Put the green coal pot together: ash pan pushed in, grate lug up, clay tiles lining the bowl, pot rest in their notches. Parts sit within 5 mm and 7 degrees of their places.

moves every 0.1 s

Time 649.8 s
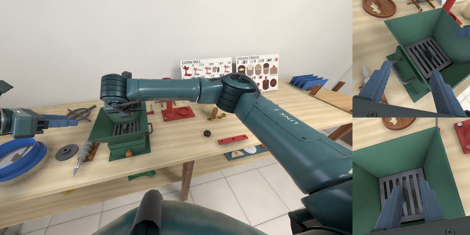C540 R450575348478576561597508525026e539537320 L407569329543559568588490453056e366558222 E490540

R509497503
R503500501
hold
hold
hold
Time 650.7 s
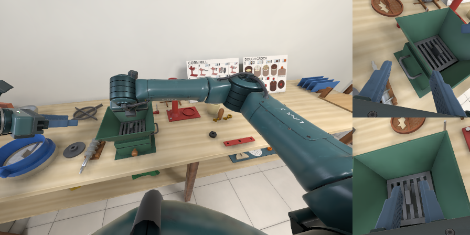C540 R454573350476573564596510525026e544537319 L407569329543559568588491453056e366558223 E490540

B509523539
B510527547
B512531553
B513534558
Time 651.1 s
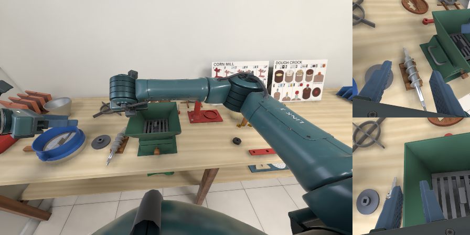C540 R454573350476573564596510525026e546537319 L407569329543559568588491453056e367558224 E490540

B514536563
B514538566
B514539568
B514540568
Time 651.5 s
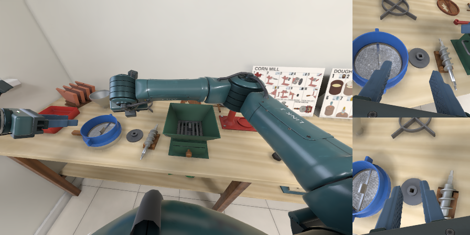C540 R454573350476573564596510525026e547537318 L407569329543559568588490453056e368558224 E490540

B514539568
B514538566
B514536563
B513534559
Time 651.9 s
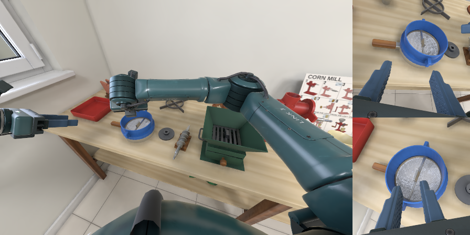C540 R454573350476573564596510525026e546537319 L407569329543559568588490453056e368558224 E490540

B512531554
B511527547
B509523540
B507518532
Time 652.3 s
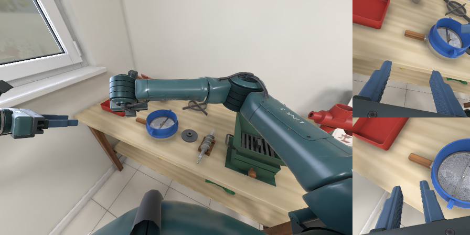C540 R454573350476573564596510525026e542537320 L407569329543559568588490453056e366558221 E490540

B505514524
B504508515
B502503507
B505501507
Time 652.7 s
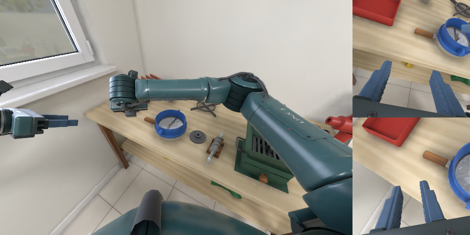C540 R454573350476573564596510525026e542537320 L407569329543559568588490453056e366558222 E490540

B511502517
B520505531
B528507544
B535509554
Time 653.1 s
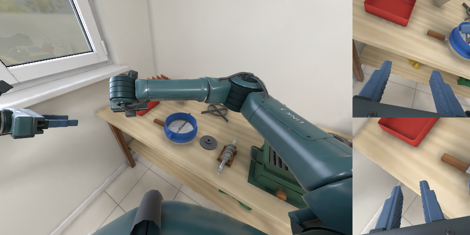C540 R454573350476573564596510525026e542537320 L407569329543559568588491453056e366558222 E490540

B540511563
B544513570
B547514576
B550514579
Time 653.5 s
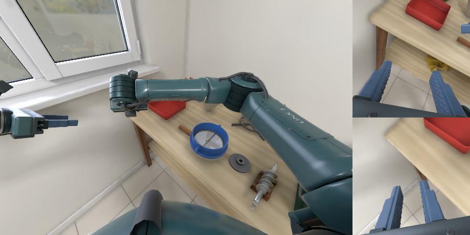C540 R454573350476573564596510525026e546537316 L407569329543559568588490453056e367558223 E490540

B551514581
B550514580
B548514577
B545513572
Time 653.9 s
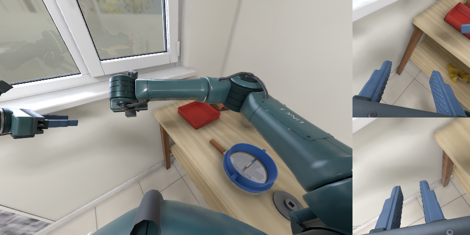C540 R454573350476573564596510525026e546537317 L407569329543559568588490453056e367558223 E490540

B541511566
B536509558
B530508548
B523506536
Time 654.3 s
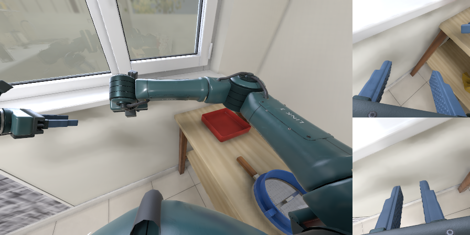C540 R454573350476573564596510525026e544537318 L407569329543559568588490453056e366558222 E490540

B515504524
B507501511
hold
hold
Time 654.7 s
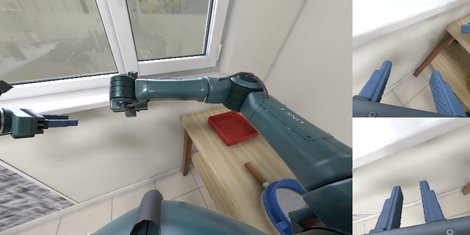C540 R454573350476573564596510525026e542537320 L407569329543559568588490453056e366558222 E490540

hold
hold
hold
hold
R513500503501500501500
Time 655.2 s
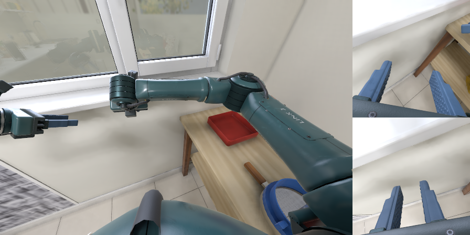C540 R454573350476573564596510525026e542537320 L407569329543559568588490453056e366558222 E490540

R527500506502501501500
R541500509503502502500
R548500510503502502500
R554500512503502502500
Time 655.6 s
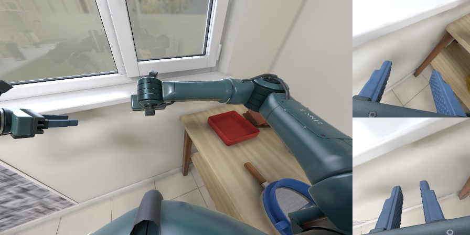C540 R472573353475570567596512524026e558538321 L407569329543559568588490453056e366558222 E490540

R556500514503501501500
R556501515503501501500e556501488
R555501516503502501500
R555501516502502501500
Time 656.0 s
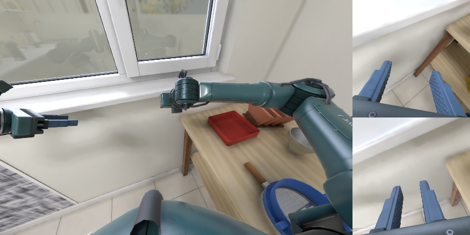C540 R492573359475566570597512522026e581540316 L407569329543559568588490453056e366558222 E490540

R556501517502502500500
R556501518502501500500
R555501519502501500503e543498472
R554501520502501499500
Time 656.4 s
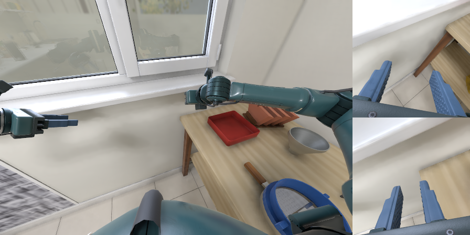C540 R518574367476564573597512521026e601541305 L407569329543559568588490453056e366558222 E490540

R554501522
R554501523501501499500
R554501524501501498500
R553502525500501497500
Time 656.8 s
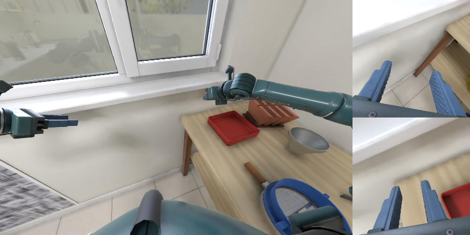C540 R540574377479564574598509520029e613541294 L407569329543559568588490453056e366558222 E490540

R552502526500501497500e515496483
R551502527500501497500
R551502527499501496500
R552503525499501496500
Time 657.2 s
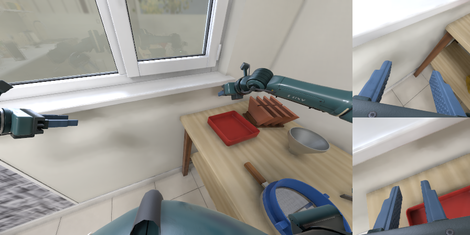C540 R562575388482565574598505519029e618540288 L407569329543559568588490453056e366558222 E490540

R554502522499501496500
R556503518500501497500
R557503515500501497500
R557503511500502498500
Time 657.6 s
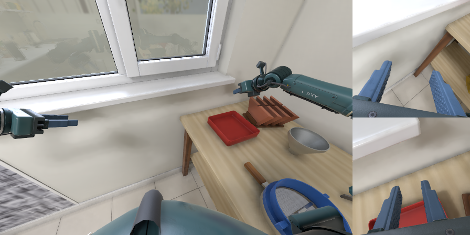C540 R585576395486567573598501518029e620541285 L407569329543559568588490453056e366558222 E490540

R557502507500503498500
R558503503500503498500
R559503500500503498500e506498490
R559503497501504499500
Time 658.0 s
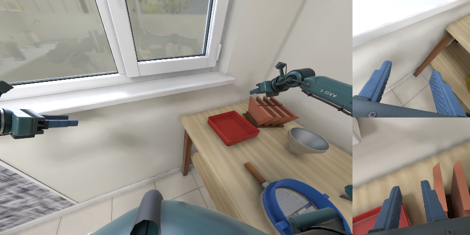C540 R609578396491567574599499514029e622541281 L407570329543559568588490453056e366558221 E490540

R558503494501504500500
R557504491501504500500
R557503489501504500500
R555503487501504500500
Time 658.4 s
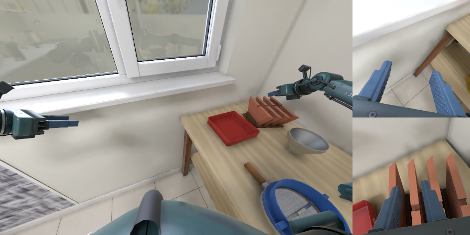C540 R633579392494565575600499508029e624542277 L407570329543559568588490453056e366558221 E490540

R551503486501504500500
R541502487501503500500
R529502490500502500500
R515501495500502500500
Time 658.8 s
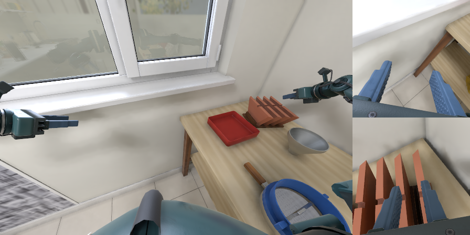C540 R648580387497565576600500504029e625542274 L407570329543559568588490453056e366558221 E490540

hold
R501500500
hold
R501501500
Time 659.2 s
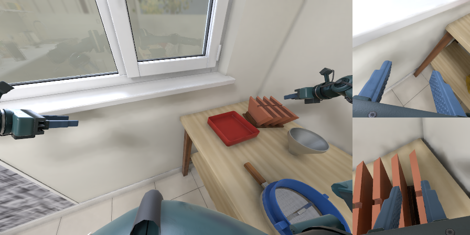C540 R649580387498565576600500503029e625542274 L407570329543559568588490453056e366558221 E490540

R503507501
R506515502
R506522504
R505526507501501500500
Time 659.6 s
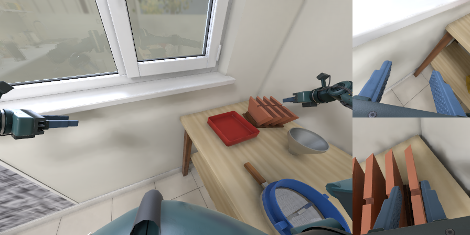C540 R651587388498565576600500503029e624544276 L407570329543559568588490453056e366558221 E490540

R503525509
R500523509500500500500
R499517507
R500512505
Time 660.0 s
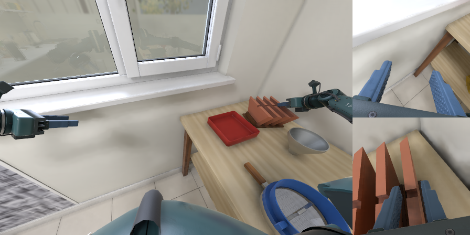C540 R651595391498564577600500503029e621548282 L407570329543559568588490453056e366558221 E490540

R501506502
hold
R500500500
R500500500500500500471
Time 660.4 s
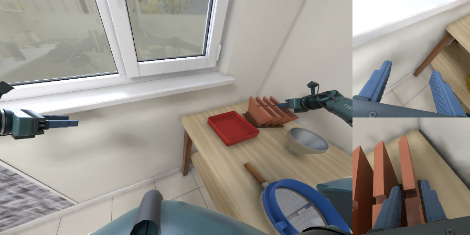C540 R651597392498564577600500503029e620549283 L407570329543559568588490453056e366558221 E490540

hold
hold
hold
R500498500
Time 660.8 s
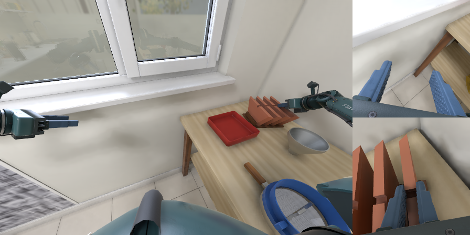C540 R651597392498564577600500503016e620549283 L407570329543559568588490453056e366558221 E490540

R501491500
R501481500
R501469500
R500462500
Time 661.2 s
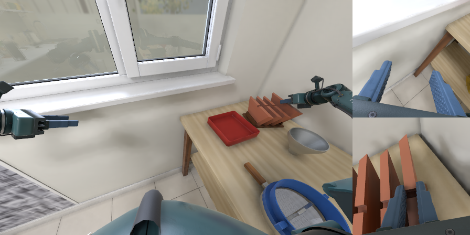C540 R651588392498565576600500503016e621547282 L407570329543559568588490453056e366558221 E490540

R500457499
R499455499
R499455500
R497456501501499501500
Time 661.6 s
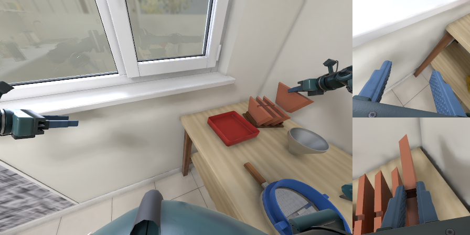C540 R651571392498565576600500503016e622541281 L407570329543559568588490453056e366558221 E490540

R488458499500495503500e498485503 Le500500501
R477461497499490505500
R471466496499487506500
R471474496498487506500
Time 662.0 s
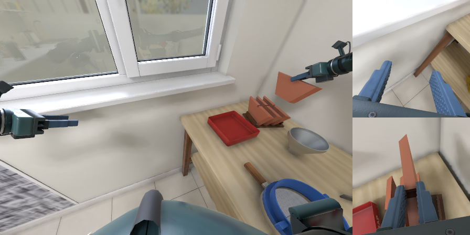C540 R644557391485566574599506515016e621536283 L407570329543559568588490453056e366558221 E490540

R476482496499490505500
R482487497499493504500
R491492497500496502500
R497496499500498501500
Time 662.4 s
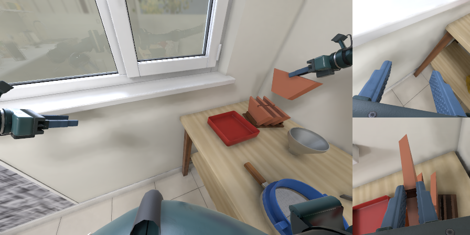C540 R636551389473566570596511526016e619534285 L407570329543559568588490453056e366558221 E490540

hold
hold
B499500499
B495499495
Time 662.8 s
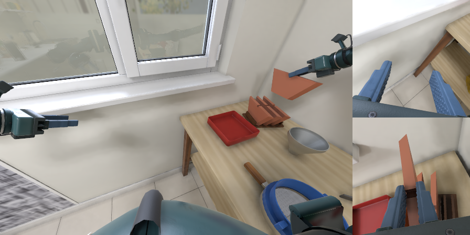C540 R636552389473566570596512526016e619534285 L407570329543559568588490453056e366558221 E490540

B486497486
B476494476
B465492465
B456491456
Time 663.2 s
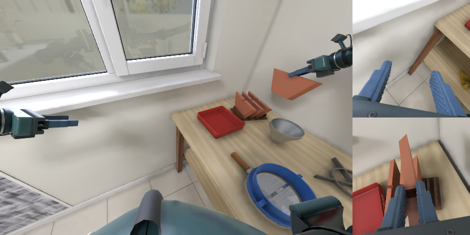C540 R636552389473566570596512526016e619534285 L407570329543559568588490453056e366558221 E490540

B448490448
B442489442
B437488437
B433487433
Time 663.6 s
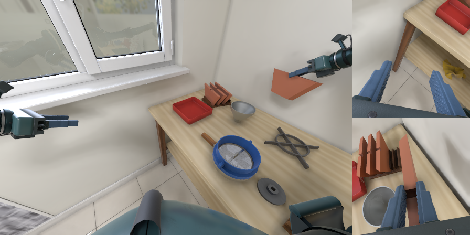C540 R636552389473566570596512526016e616534291 L407570329543559568588490453056e364558221 E490540

B431487430
B430487429
B431488430
B434488433
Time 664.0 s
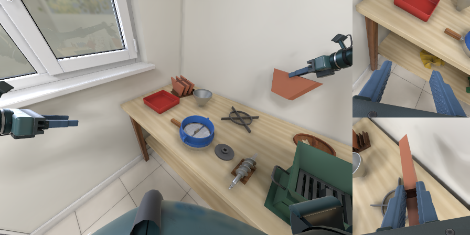C540 R636552389473566570596512526016e616534292 L407570329543559568588491453056e364558221 E490540

B438489438
B444489443
B451490450
B459491458
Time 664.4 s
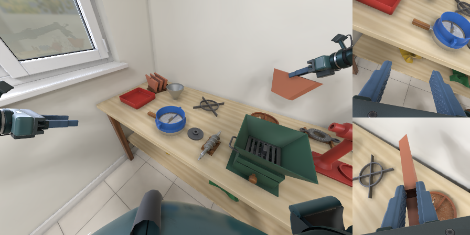C540 R636551389473566570596512526016e619534286 L407569329543559568588491453056e365558222 E490540

B468493467
B478495477
B488497488
hold
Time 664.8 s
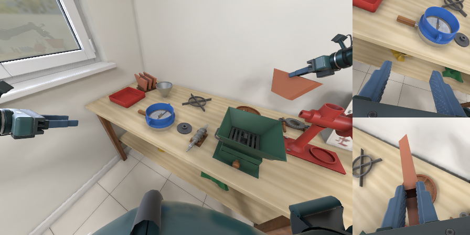C540 R636551389473566570596512526016e619534286 L407570329543559568588491453056e365558222 E490540

hold
hold
hold
hold
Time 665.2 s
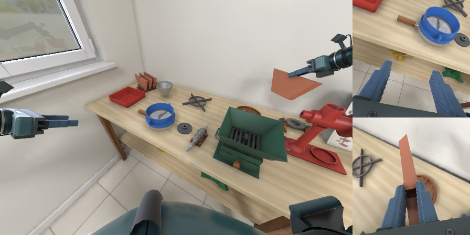C540 R636552389473566570596512526016e619534285 L407570329543559568588490453056e366558221 E490540

R491495496500497502500
R482492492499493504500
R472488487498489506500
R467486484497486507500
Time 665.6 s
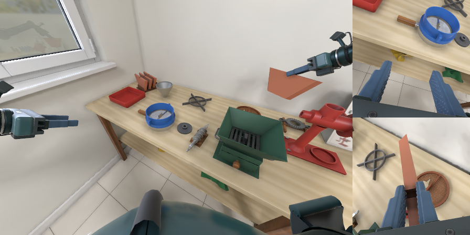C540 R628549386461565565591518536016e620534284 L407570329543559568588490453056e366558221 E490540

R463486482497484508500
R461487480496484508500
R461493477496484508500
R463498476495483508500
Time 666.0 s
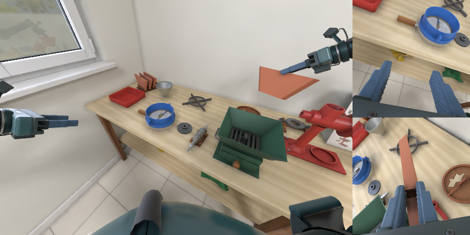C540 R612545377441563550578530554016e621534283 L407570329543559568588490453056e366558221 E490540

R466503476495483507500
R466505478494483506500
R468505480494483506500
R469504482494483507500
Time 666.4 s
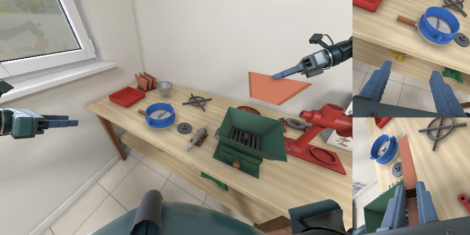C540 R600547370427561531563540567016e620536283 L407570329543559568588490453056e366558221 E490540

R471505485495484507500
R475507487496485506500
R482512490497489504500
R489514493498494502500
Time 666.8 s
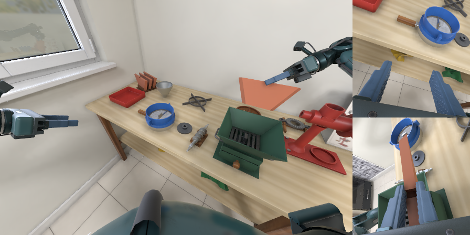C540 R589551364418556511543549576016e618538287 L407570329543559568588490453056e366558221 E490540

R495510496498497501500
R499503498499499501500
hold
hold
hold
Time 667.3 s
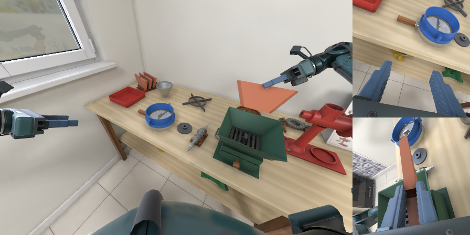C540 R589553363417556509542550576016e619539287 L407570329543559568588490453056e366558221 E490540

hold
R500498500
hold
R499498500
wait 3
R499507495499501500500
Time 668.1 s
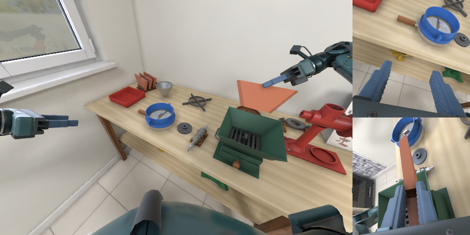C540 R589553364417556509542550576016e618539287 L407570329543559568588490453056e366558221 E490540

R499515491
R499522490
R499524492500501501500
R498527493
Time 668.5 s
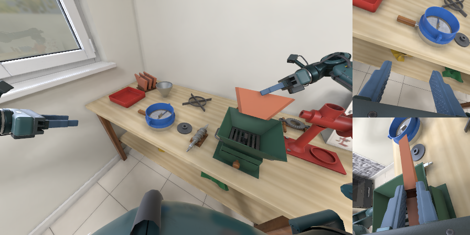C540 R588562360418556510543550575016e622541281 L407570329543559568588490453056e366558221 E490540

R498527494
R498525495
R497522495
R497518495
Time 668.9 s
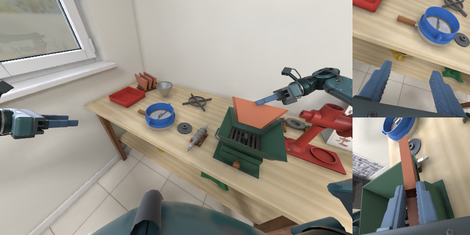C540 R587573358417555511543550575016e624544278 L407570329543559568588490453056e366558221 E490540

R498514495
R499510495
R499508497
R500506498
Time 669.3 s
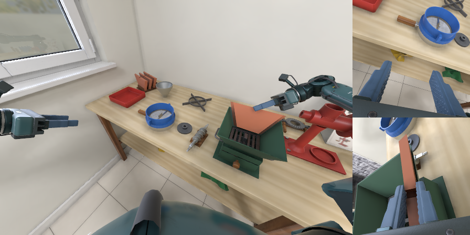C540 R586577356417555510544551574016e625544276 L407570329543559568588490453056e366558222 E490540

R500505499
hold
hold
hold
R500499500
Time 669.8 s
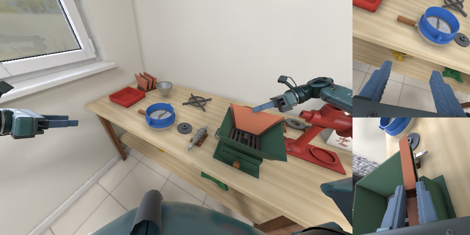C540 R585579356417555510543551574016e625545275 L407570329543559568588490453056e366558222 E490540

hold
hold
hold
R500500500500500500514 L508497489499503499500
